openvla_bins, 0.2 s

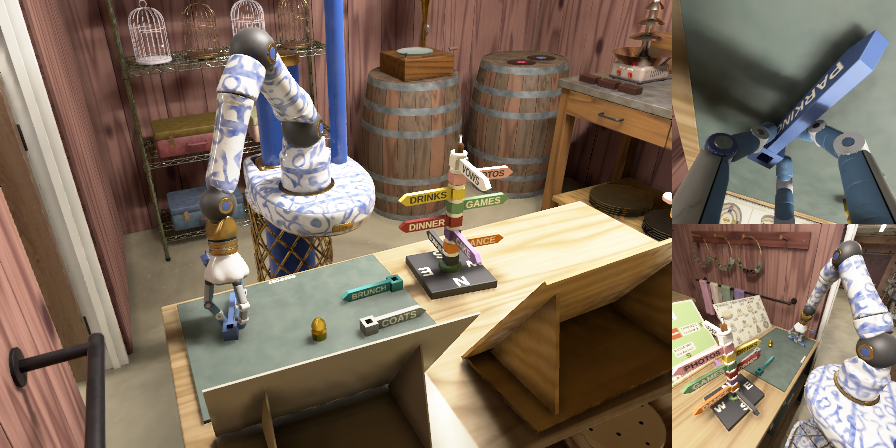R -222 203 1104, 7 97 24, 98 -11 17, 29, tips 0 -16 149, 17 10 148, -26 16 147. Base. Camera 731, -4 -88 -48

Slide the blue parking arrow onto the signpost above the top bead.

128 128 128 128 128 128 21 128 132 127 125 126 127 130 126 127 128 128 128
